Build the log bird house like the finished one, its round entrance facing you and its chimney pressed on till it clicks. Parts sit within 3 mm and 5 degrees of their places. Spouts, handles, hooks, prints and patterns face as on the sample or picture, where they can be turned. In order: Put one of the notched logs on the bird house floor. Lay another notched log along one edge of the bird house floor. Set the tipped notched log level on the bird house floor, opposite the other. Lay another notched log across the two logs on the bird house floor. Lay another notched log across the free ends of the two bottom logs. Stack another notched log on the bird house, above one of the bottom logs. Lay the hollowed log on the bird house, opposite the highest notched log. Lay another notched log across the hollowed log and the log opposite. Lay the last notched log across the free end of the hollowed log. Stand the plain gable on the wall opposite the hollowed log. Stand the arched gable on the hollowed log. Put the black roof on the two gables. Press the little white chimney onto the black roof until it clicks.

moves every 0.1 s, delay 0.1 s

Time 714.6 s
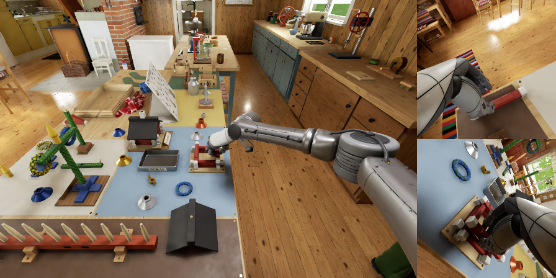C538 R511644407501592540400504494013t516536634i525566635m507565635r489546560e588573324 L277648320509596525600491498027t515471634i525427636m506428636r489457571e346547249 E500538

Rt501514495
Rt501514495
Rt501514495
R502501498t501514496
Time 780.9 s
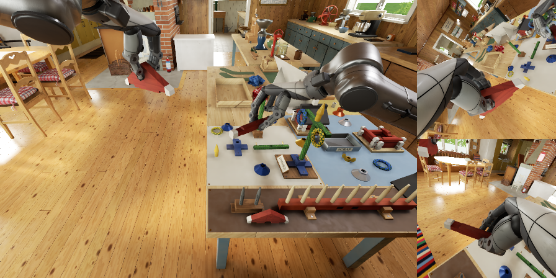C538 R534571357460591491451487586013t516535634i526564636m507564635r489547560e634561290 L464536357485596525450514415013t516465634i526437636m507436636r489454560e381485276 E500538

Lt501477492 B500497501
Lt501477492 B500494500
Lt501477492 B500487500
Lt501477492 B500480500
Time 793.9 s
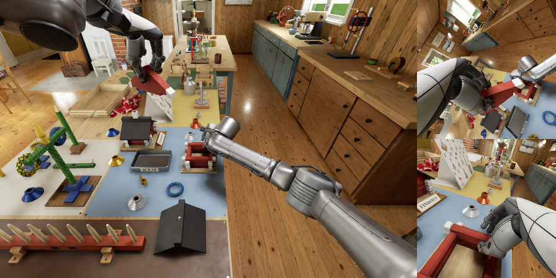C538 R496641424461591512505489599028t515529634i526572635m507573635r489544570e565599319 L465540359486596526446514417013t516465634i526437635m507436636r489454560e382486277 E500538

R532475490499504498500e531492499 L506540523500514500500t500477492
R541485486498505497500e534498494 L507542525500514500500t500477492
R546494484498506497500e535502491 L507543525500515500500t500477492
R547497484498506496500e535502489 L506543525501515500500t501477492
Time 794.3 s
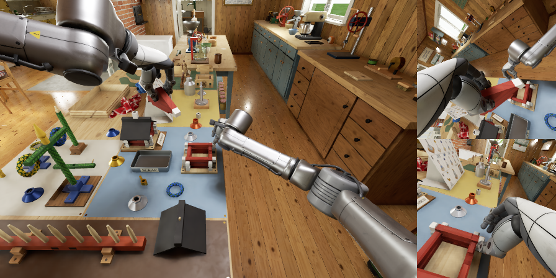C538 R510633419465593513512490599028t515529634i526572635m507573635r489544571e578598317 L467558370490596527430513430013t516465634i526437635m507436636r489454560e382494287 E500538

R547497484498506496500e533501489 L506544525501515500500t501477492
R547498484497507497500e531500488 L506544526500515500500t501477492
R548498484497507497500e530498487 L506543526500515500500t501477492
R548498484498506496500e529497487 L506543525501515500500t501477492
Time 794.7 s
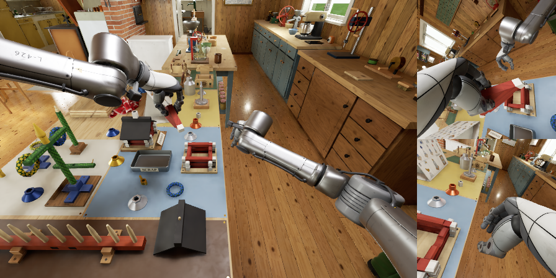C538 R531632412471595514521492597028t515529634i526572635m507573635r489544571e594598311 L470577382496596528416512448013t516465634i526437635m507436636r489454560e386503298 E500538

R547498484498506496500 L506543526501515501500t501477492e523521530
R547498484497506496500 L506543527501514501500t501477492e515539531
R546498485497506496500 L506543526501514500500t501477492e507557530
R543498486498506496500 L505544526500515500500t501477492e507567528
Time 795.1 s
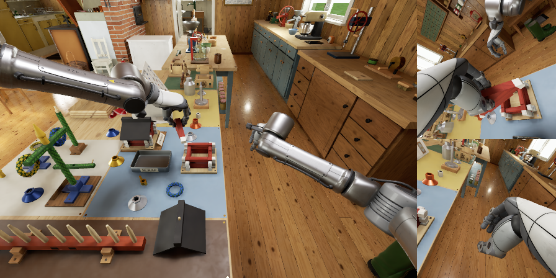C538 R551632405478597513530494595028t515529634i526572635m507573635r489544571e607597304 L473597394501596529406511468013t516465634i526437635m507436636r489454560e393514310 E500538

R535498488498505497500 L505542525500515501500t501477492
R525498490498504498500 L505542525501515501500t501477492
R516499494 L505542523501514500500t501477492
R507499497 L504542520501512500500t501477492
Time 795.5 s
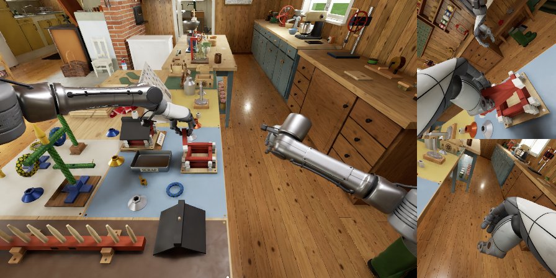C538 R565631401482598513536495593028t515529634i526572635m507573635r489544571e616595298 L476616405507596527401511490013t516465634i526437635m507436636r489454560e398542321 E500538

L503537514501509501500t501477492e532538512
L501527506t501477492
L500515501501501500500t501477492
Lt501477492
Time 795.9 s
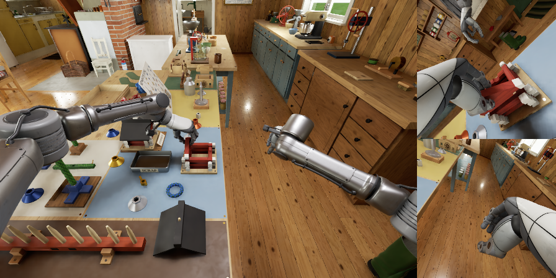C538 R566632400483598512536495593028t515529634i526572635m507573635r489544571e617595296 L477632410510596526401510500013t516465634i526437635m507436636r489454560e408560325 E500538

Lt501477492
L499498499t501477492i497511496
Lt501477492
Lt501477492
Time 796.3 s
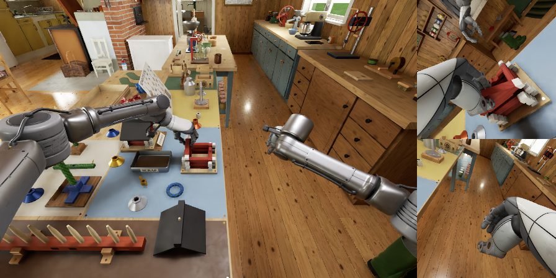C538 R566632400483598512536495593028t515529634i526572635m507573635r489544571e617595297 L477633411510596527401511501013t516465634i525437635m507436636r489454560e409561325 E500538

Lt501477492
R498498499 Lt501477492
L499498499t501477492
Lt501477492
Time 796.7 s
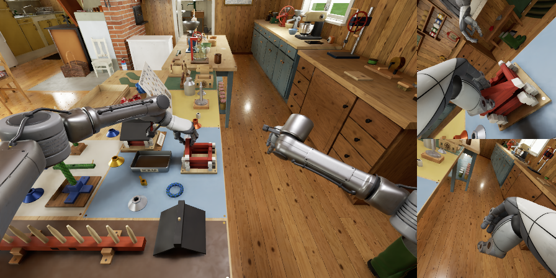C538 R566632400483598512536495593028t515529634i526572635m507573635r489544571e617595297 L477633411510596527401511501013t516465634i525437635m507436636r489454560e409561325 E500538

Lt501477492
Lt501477492
L500499498t501477492
L500501497500500501500t501477492
L500504497501501502500t501477492
L500505498501501501500t501477492
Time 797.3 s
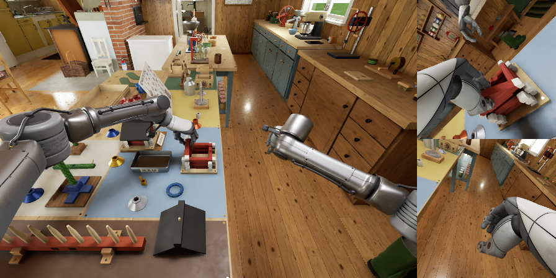C538 R566632400483598512536495593028t515529634i526572635m507573635r489544571e617595297 L477633411509596527400509501013t516465634i525437635m507436636r489454560e409561325 E500538

L500506498t501477492
L500505498t501477492
L500504498t501477492
L500502498t501477492
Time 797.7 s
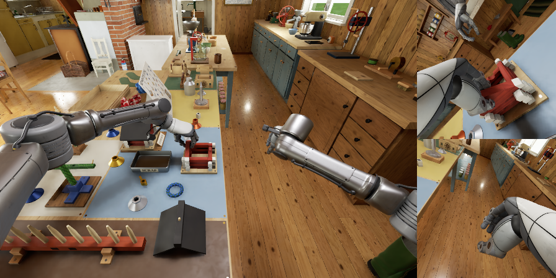C538 R566632400483598512536495593028t515529634i526572635m507573635r489544571e617595297 L477636410509596527400509501013t516465634i525437635m507436636r489454560e409563325 E500538

Lt501477492
Lt500477492
Lt500477492
Lt500481494i499509497m499509496
Lt500493498i500503499m500504499
Lt500501500i500499500m500499500
hold
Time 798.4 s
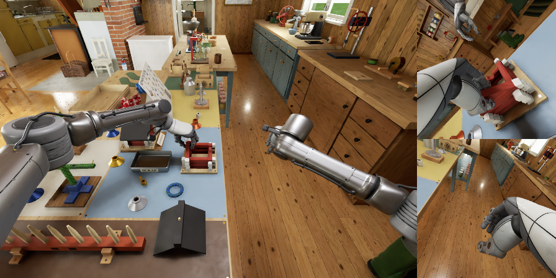C538 R566632400483598512536495593028t515529634i526572635m507573635r489544571e617595297 L477637410509596527400509501013t516466635i526437636m507436636r489454560e410564325 E500538

Li499499500
Lt500500499i500499500m500499500
Lt500502500i500497500m500497500
Lt499506500i500494500m500492500r500501503
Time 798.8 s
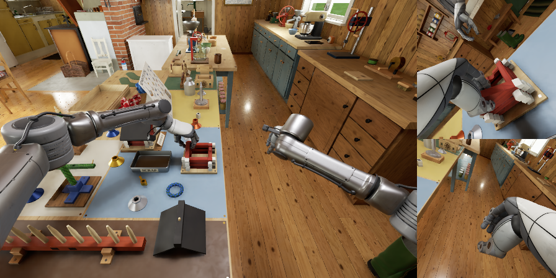C538 R566632400483598512536495593028t515529634i526572635m507573635r489544571e617595297 L477637410509596527400509501017t516468634i525435636m507434636r489454560e410564325 E500538

Lt499505500i500494500m500493499r500502506
Lt500502500m500496499r501503507
Lt500499500r500502507
Lr500501505
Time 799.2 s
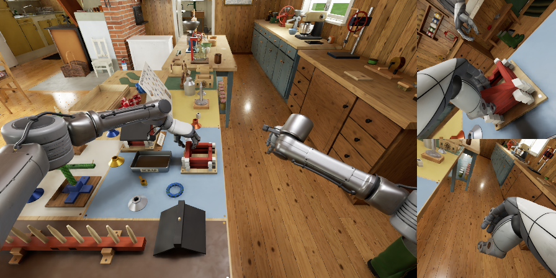C538 R566632400483598512536495593028t515529634i526572635m507573635r489544571e617595297 L477637410509596527400509501028t515472634i525428636m507427635r489456567e410564325 E500538

hold
Lr500500502e503512500
Le501524497
Le502531496
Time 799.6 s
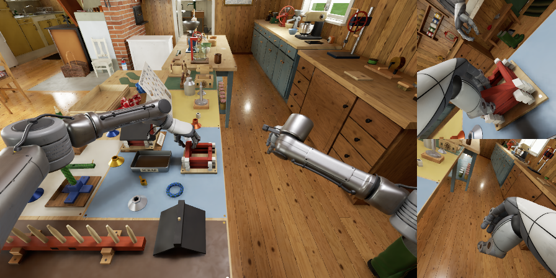C538 R566632400483598512536495593028t515529634i526572635m507573635r489544571e617595297 L477636410509596527400509502027t515471634i525428636m507427635r489457571e409565325 E500538

Le504531495
Le508531496
Le511531495
Le514530495
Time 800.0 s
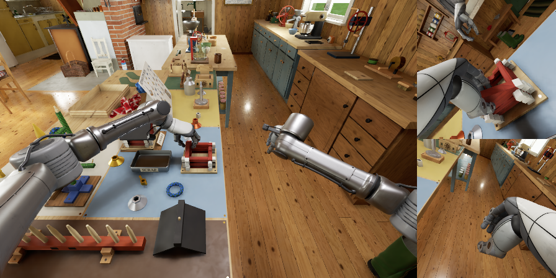C538 R566631401483598512536495593028t515529634i526572635m507573635r489544571e617595297 L477636410509596527400509502027t515471634i525428636m507427635r489457571e409577322 E500538

Le517529495
L500496499e518524497
L499486499e512511499
L497474498500499500500e502497502
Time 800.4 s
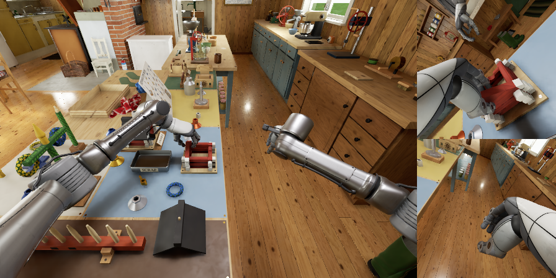C538 R566631400483598512536495593028t515529634i526572635m507573635r489544571e617595297 L477635410509596527400509501027t515471634i525428636m507427635r489457571e414590320 E500538

L490463495500497500500
L480458492500495500500
L468463490500493500500
L459470488500491500500
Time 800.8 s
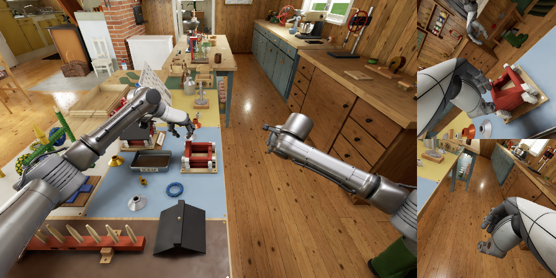C538 R566631400482598512536495593028t515529634i526572635m507573635r489544571e617595297 L471619409508596528401509496027t515471634i525428636m507427635r489457571e408587319 E500538

L455474486500489499500
L455477485500489499500
L454477486499489499500
L455477486499489500500
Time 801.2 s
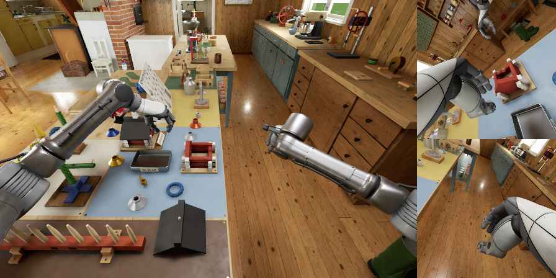C538 R566631401483598512536495593028t515529634i526572635m507573635r489544571e617595297 L451608403504596529403510480027t515471634i525428636m507427635r489457571e391586311 E500538

L455478485500489500500
L456477483500489500500
L456477481499489499500
L457477479499489499500
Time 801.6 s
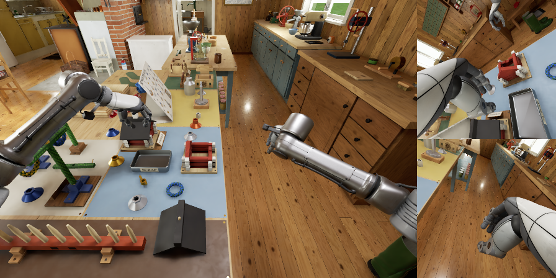C538 R566631401483598512536495593028t515529634i526572635m507573635r489544571e617595297 L431598397499596529408511463027t515471634i525428636m507427635r489457571e377583301 E500538

L458477477500489500500
L460478476500489500500
L460478476500489500500
L460478476499489500500
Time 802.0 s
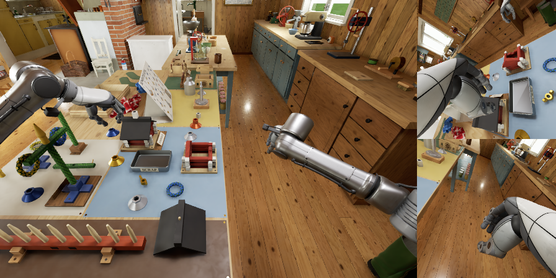C538 R566631401483598512536495593028t515529634i526572635m507573635r489544571e617595297 L413589387495596529415511448027t515471634i525428636m507427635r489457571e364578289 E500538

L459477475499489500500
L459477475500489500500
L460477475500489500500
L460478475499489500500
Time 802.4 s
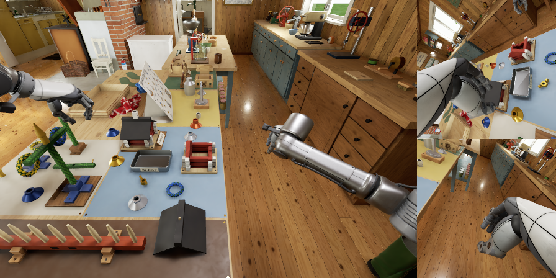C538 R566631401483598512536495593028t515529634i526572635m507573635r489544571e617595298 L394579377491596528426512434027t515471634i525428636m507427635r489457571e354571275 E500538

L460478475500489500500
L460480474500489500500
L459486472500488500500
L460494469500488500500
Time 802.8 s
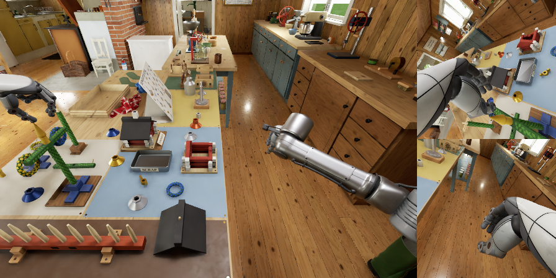C538 R566631401483598512536495593028t515529634i526572635m507573635r489544571e617595298 L375570366487596526438513423027t515471634i525428636m507427635r489457571e348563260 E500538

L462505467499489500500
L465515467499489500500
L469524468500490500500
L472531469500491500500
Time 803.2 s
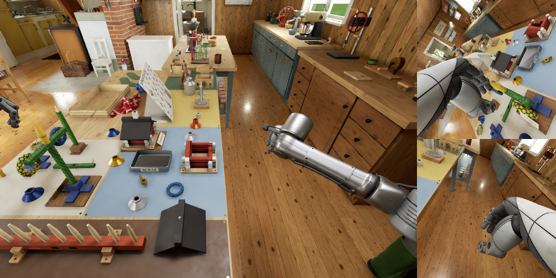C538 R566631401483598512536495593028t515529634i526572635m507573635r489544571e617595298 L359574352483596524452513413027t515471634i525428636m507427635r489457571e344563242 E500538

L473534470499491500500
L473535470499491501500
L474535469500492501500
L474535469500492500500
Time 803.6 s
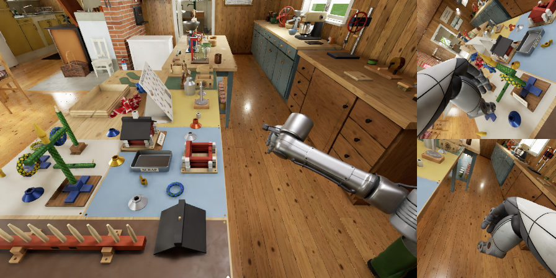C538 R566631401483598512536495593028t515529634i526572635m507573635r489544571e617595298 L346588339480596522464514408027t515471634i525428636m507427635r489457571e346577228 E500538

L474535470499491500500
L474535470499491500500
L474534470500492500500
L474534470500492501500
